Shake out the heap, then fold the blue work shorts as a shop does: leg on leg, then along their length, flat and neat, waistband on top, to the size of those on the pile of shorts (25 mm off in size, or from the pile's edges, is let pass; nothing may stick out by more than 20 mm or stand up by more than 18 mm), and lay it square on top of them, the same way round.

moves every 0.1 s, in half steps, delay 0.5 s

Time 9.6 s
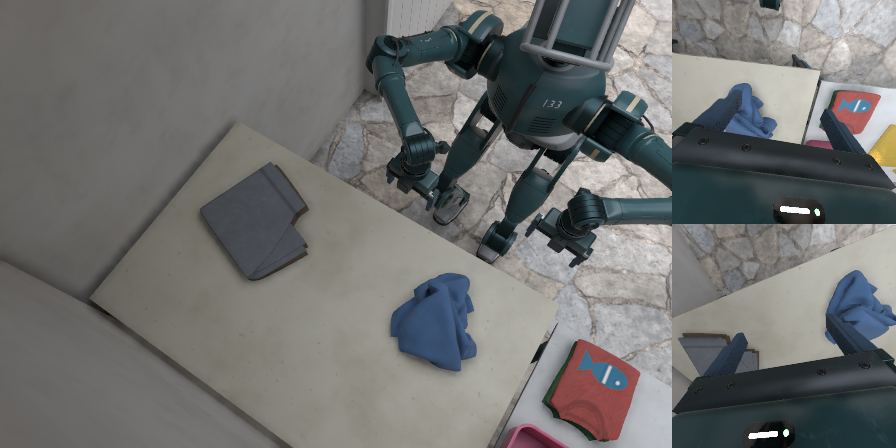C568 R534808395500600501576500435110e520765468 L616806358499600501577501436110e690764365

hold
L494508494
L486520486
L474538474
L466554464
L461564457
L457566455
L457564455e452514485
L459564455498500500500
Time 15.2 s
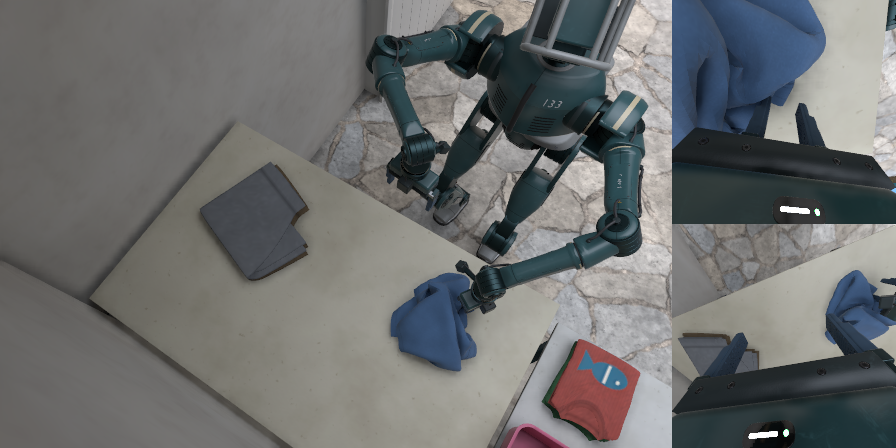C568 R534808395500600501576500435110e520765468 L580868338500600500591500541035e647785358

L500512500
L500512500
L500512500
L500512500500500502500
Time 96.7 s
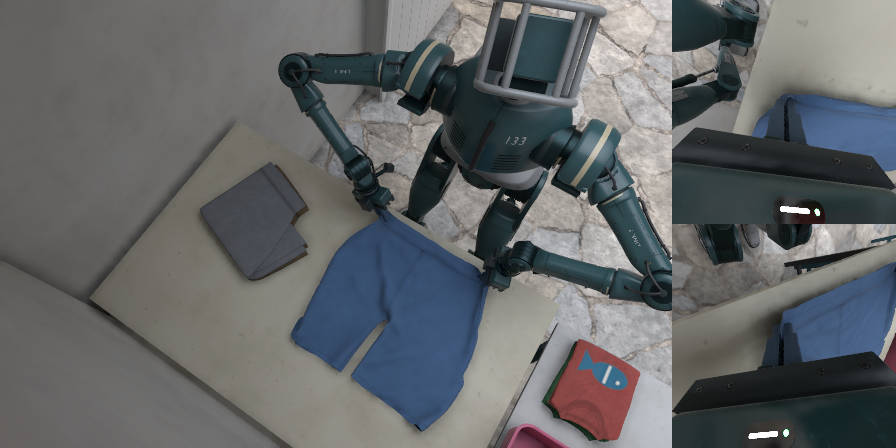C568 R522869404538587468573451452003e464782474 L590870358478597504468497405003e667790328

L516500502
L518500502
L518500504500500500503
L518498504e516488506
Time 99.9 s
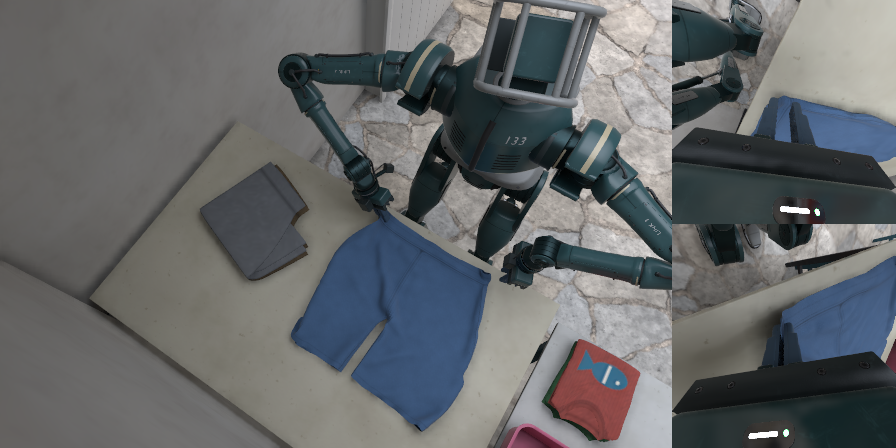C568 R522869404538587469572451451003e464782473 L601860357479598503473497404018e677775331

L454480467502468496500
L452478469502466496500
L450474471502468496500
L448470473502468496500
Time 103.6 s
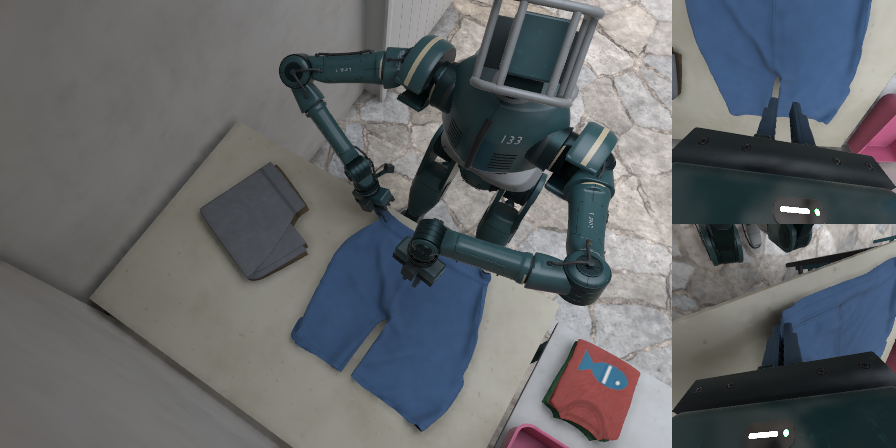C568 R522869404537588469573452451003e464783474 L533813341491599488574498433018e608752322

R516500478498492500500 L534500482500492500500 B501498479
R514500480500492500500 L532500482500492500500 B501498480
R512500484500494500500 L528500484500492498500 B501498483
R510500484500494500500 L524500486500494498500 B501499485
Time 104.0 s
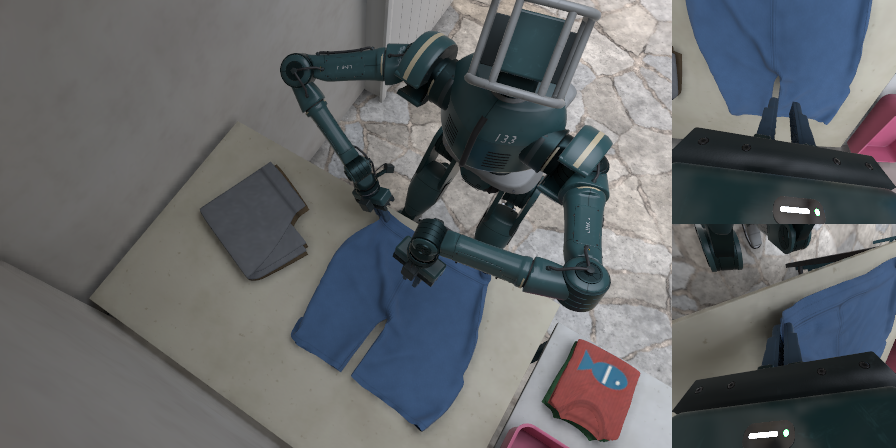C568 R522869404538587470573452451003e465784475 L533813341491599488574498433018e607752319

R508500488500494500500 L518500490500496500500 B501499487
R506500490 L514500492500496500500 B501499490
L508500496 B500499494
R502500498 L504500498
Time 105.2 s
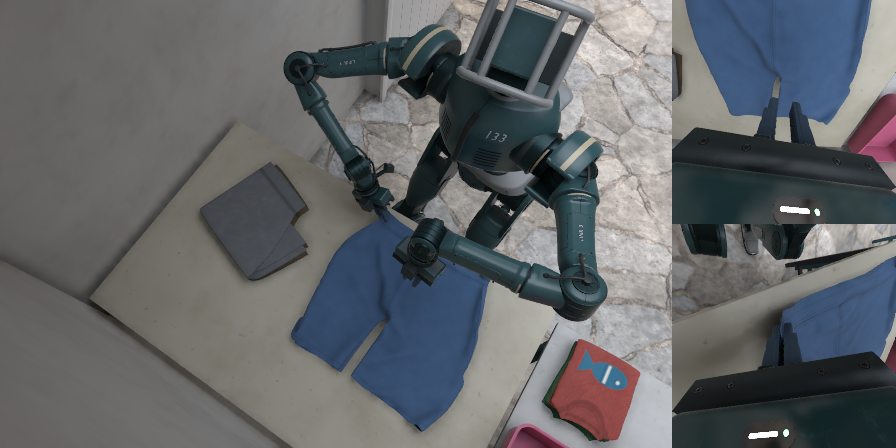C568 R522869404538587469572451451003e466785477 L533813341492599488574498433018e605753315

R508500486500496500500 L520500488500494500500 B500499487
R510500486500494500500 L520500488500494500500 B501499486
R510500486500492500500 L522500488500494500500 B501499485
R510500484500494500500 L526500486500494500500 B501498485
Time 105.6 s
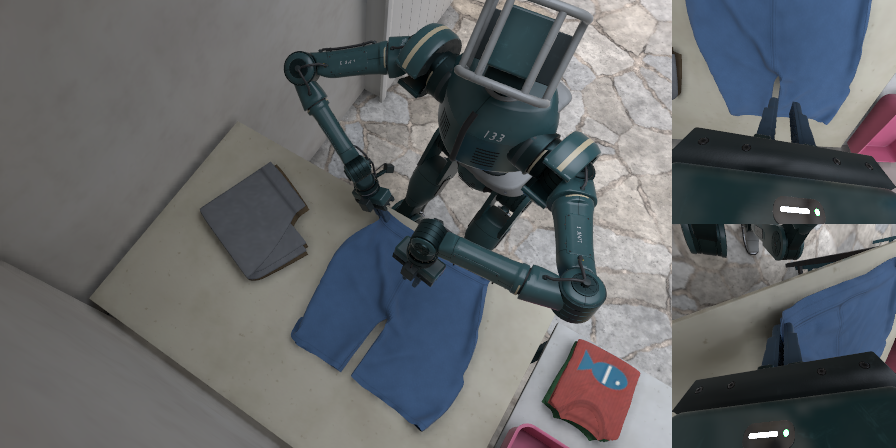C568 R522869404538587469573452452003e467786477 L533813341492599488574498433018e605753314

R510498484500494502500 L526500486500494500500 B501498484
R512500484500492500500 L526500486500492500500 B501498483
R512500482500492500500 L528500484500492500500 B501499482
R514500480500494500500 L528500484500492500500 B501499482
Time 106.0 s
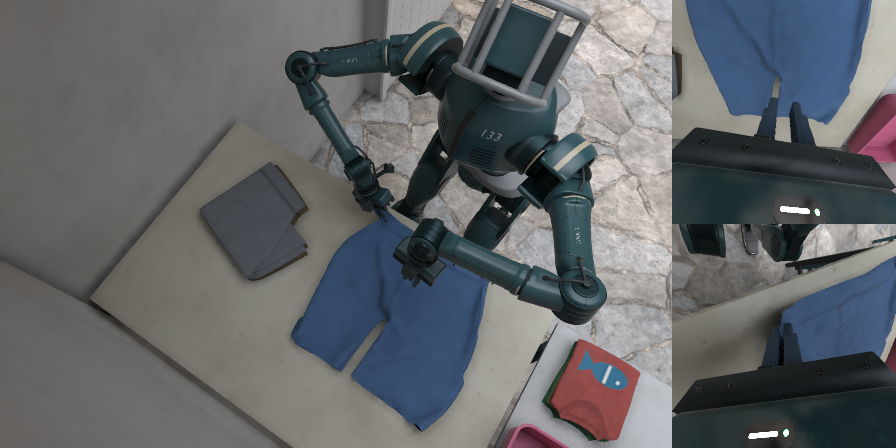C568 R522869404538587469573451452003e467785478 L533813340491599488575498433018e604753313

R514500482500494500500 L530500484500494500500 B501499482
R514500482500492500500 L530500484500494500500 B500498482
R512500482500492500500 L528500484500492500500 B500498482
R512500482500492500500 L530500484500492498500 B501498482
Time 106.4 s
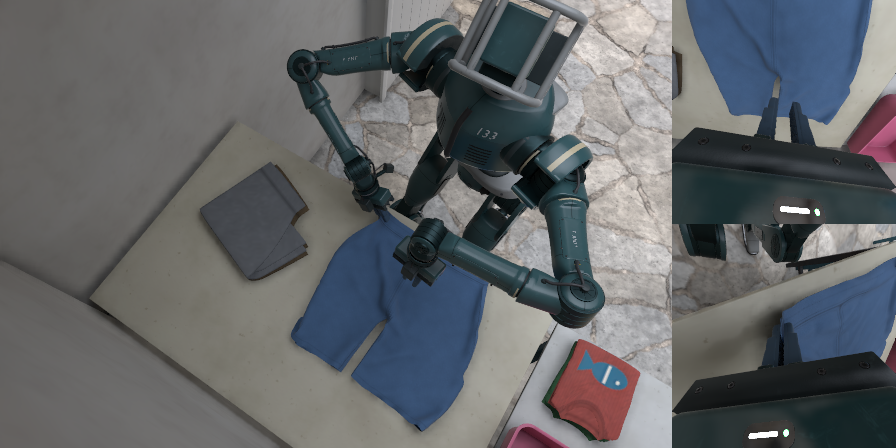C568 R522869404538587470573451452003e469786479 L533813341491599488575498434018e603754311

R512500482500492500500 L528500484500492498500 B501498482
R512500482500492500500 L528500484500494500500 B501498482
R512500484500494502500 L526500486500494500500 B501499483
R512498484500494500500 L526500486500494500500 B501499484
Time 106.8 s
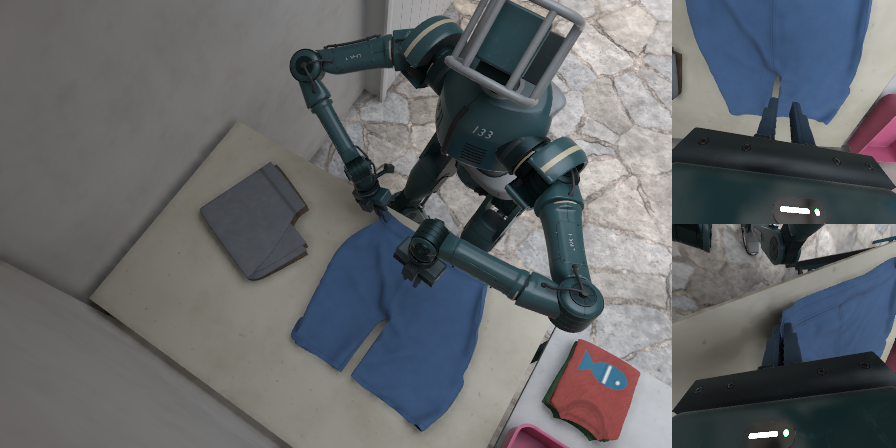C568 R523869404538587469573452452003e470787480 L533813341491599488575499433018e603755310

R510500482500494500500 L524500486500492500500 B501499485
R508500484500494500500 L522500488500494500500 B501498486
R508500488500494500500 L522500490500496500500 B501499486
R508500490500494500500 L520500490500496500500 B500499488
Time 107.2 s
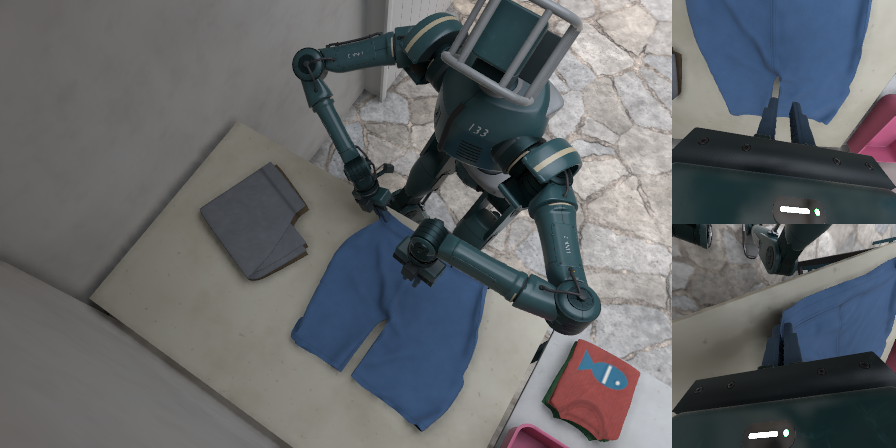C568 R522869404538587470573452452003e472788481 L533813341491599488574498433018e602757309

R508500490 L518500490500494500500 B500499489
R508500490500496502500 L514500490 B500499490
R506500492 L512498492 B501499492
R504500492500496500500 L510500494500498500500e512494502 B501499493
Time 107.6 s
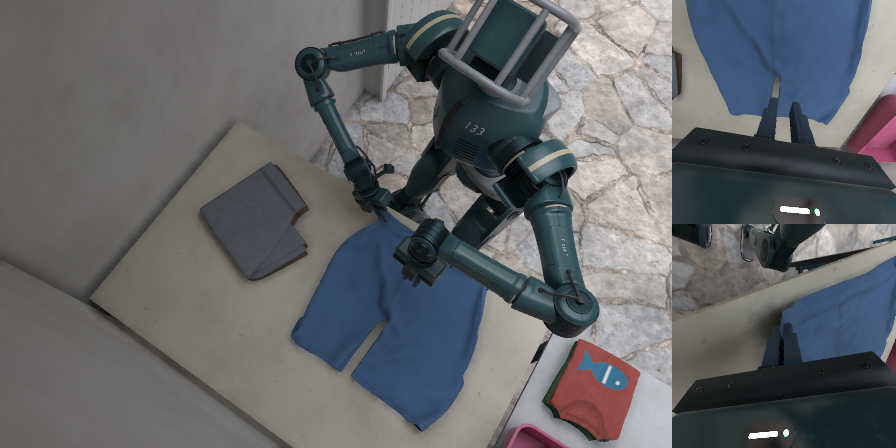C568 R522869404538587470573451452003e473788482 L533813341491599488574498433018e602759308

L508500496e508494502 B500499495
R502500496 L506500498500498500500 B500500496
L504500498
hold
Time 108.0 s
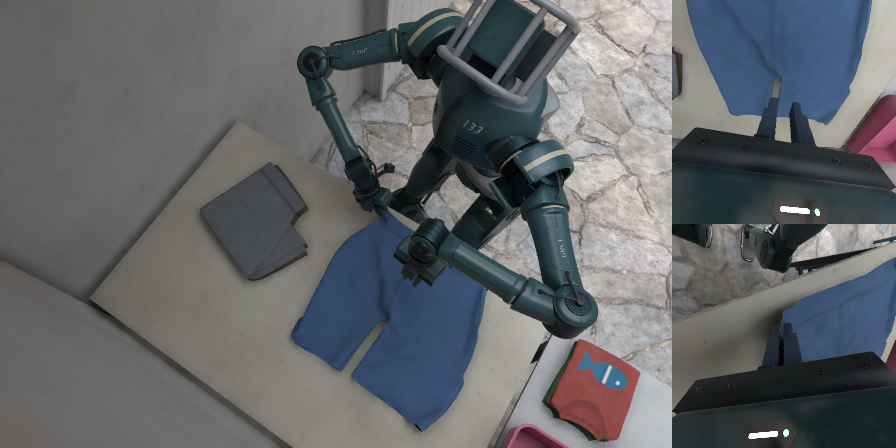C568 R522869404537588470573452451003e475789483 L533813341491599488574499433018e602760308

hold
hold
hold
hold
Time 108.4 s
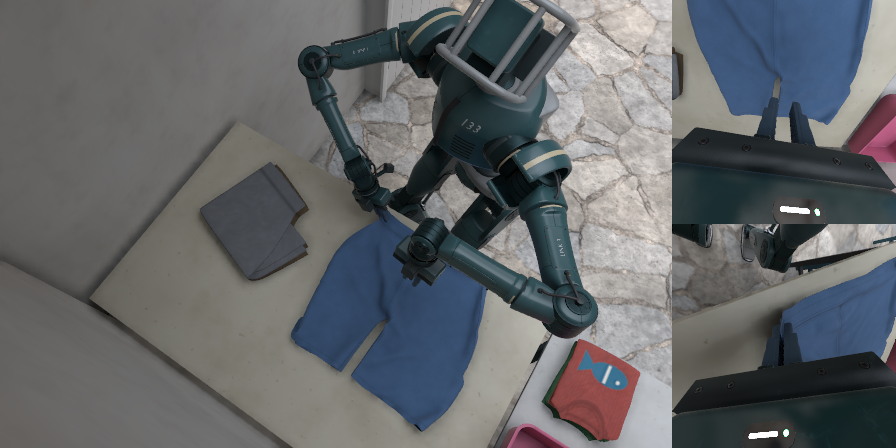C568 R522869404538588470573452451003e475789483 L533813340491599488574499433018e602759308

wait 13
L498502492500492500500
L496504482502482502503
L496508472504472502500
L494510464504466504500
L494510462502462504500
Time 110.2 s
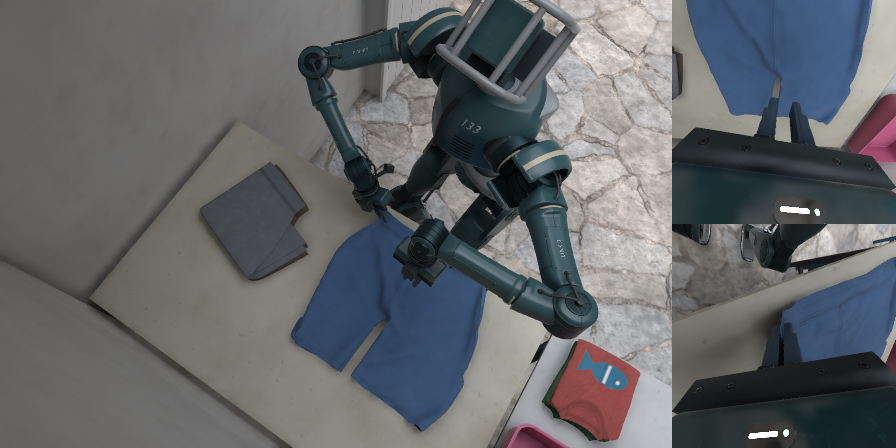C568 R522869404538587470573452451003e475789483 L533813340491599488574499433018e602759308

L495512460502460504503
L494512462504460502500
L493514460504460502500
L493514460504462504500
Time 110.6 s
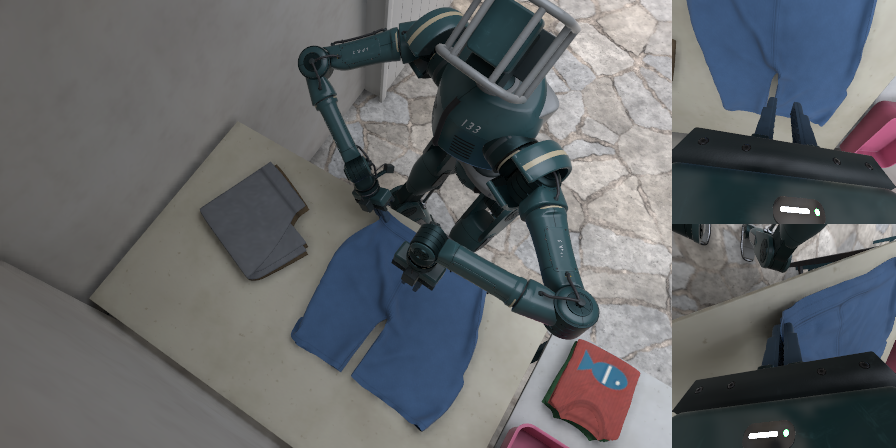C568 R522869404538587470573452451003e475789483 L532814336492599489583501445021e604761307

L495516460502462504503
L497514460502462504500
L497516460504460504500
L496516462504460504500
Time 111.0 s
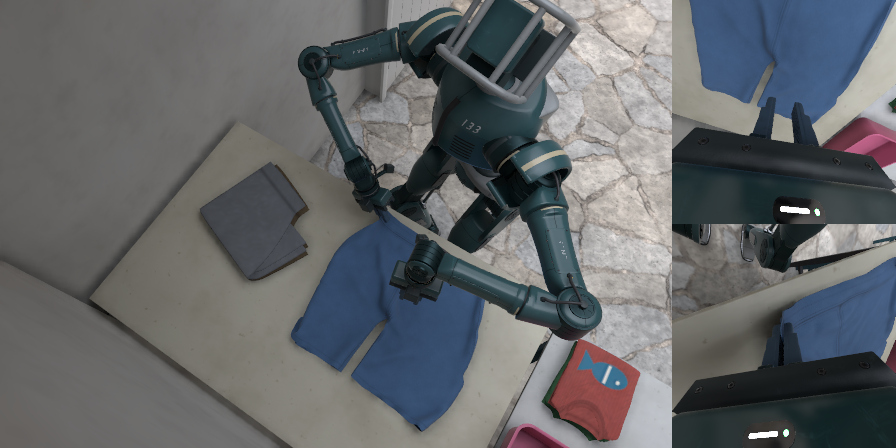C568 R522869404538588470573452451003e475789483 L531816328493599489596503471024e605763307

L495516460504460504503e504500500
L495518460502462504500e502498500
L497518460502462504500
L499520460504462502500
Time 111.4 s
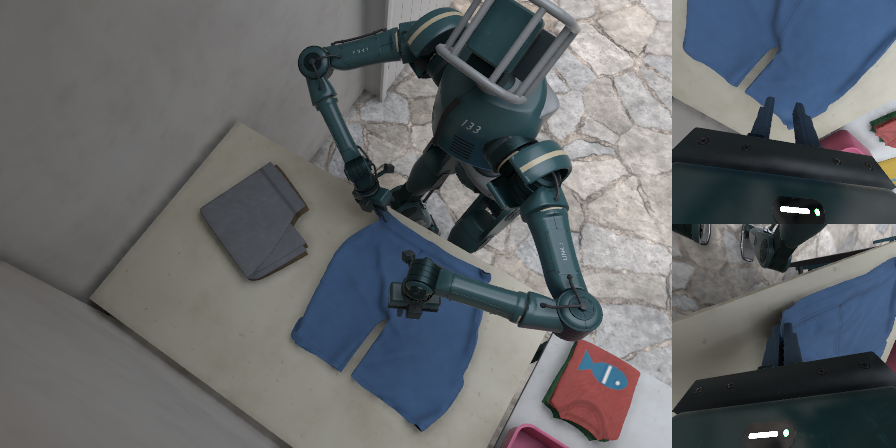C568 R522869404538587470573452451003e475789483 L530819320494599489600506499027e606765307

L499518460504460502503
L496518462502462504500
L497520460502462504500
L499520460504460502500
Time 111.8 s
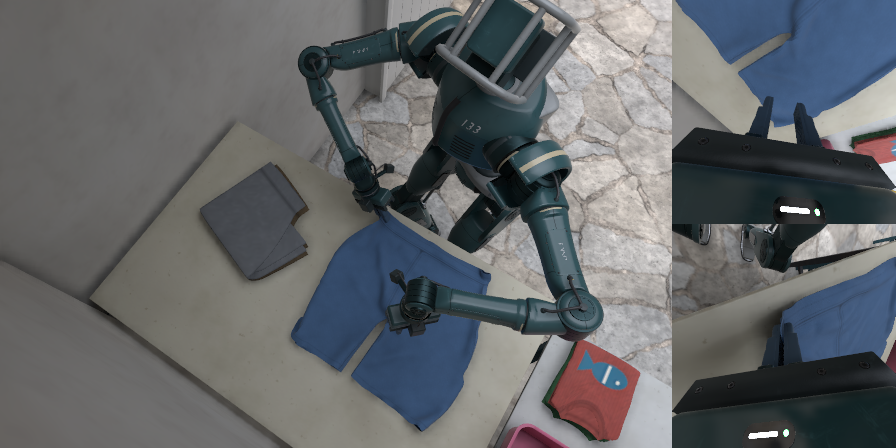C568 R522869404538587470573452451003e475789483 L529823311494599490596509528030e607765307

L499522460504460502504
L497520460502462502500
L499522460502462502500
L499522460502462500500
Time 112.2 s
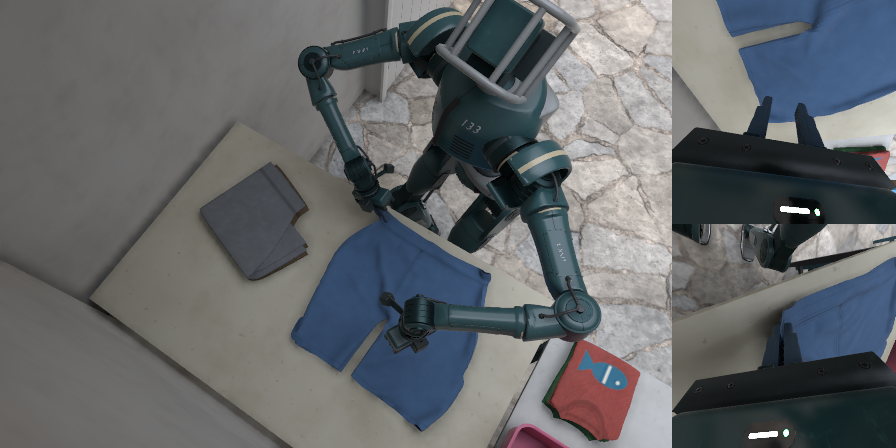C568 R522869404538587470573452451003e475789483 L528827303494599491584510553033e606766307

L501524458502460500503
L501526458502460500500e482500500
L501528458502460500500e480500500
L501526460502462500500
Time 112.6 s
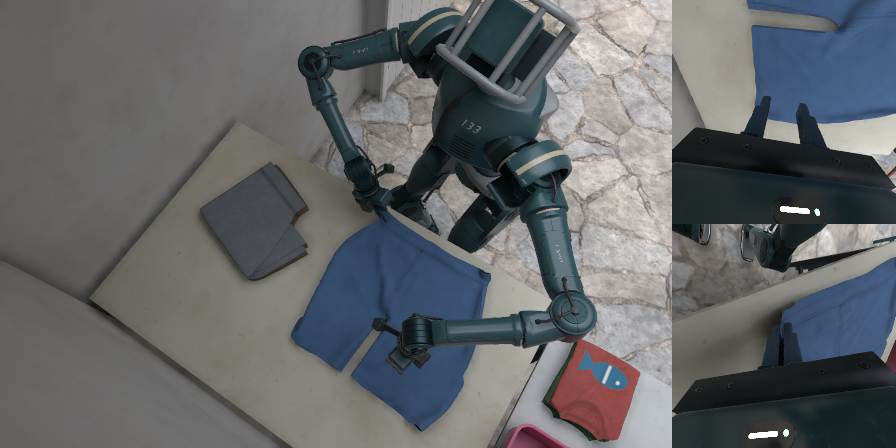C568 R522869404538588470573452451003e475789483 L528832293496600493562508578037e604767307

L501528460502462502504
L501528458502462502500
L503530458502460500500
L503532460504460500500
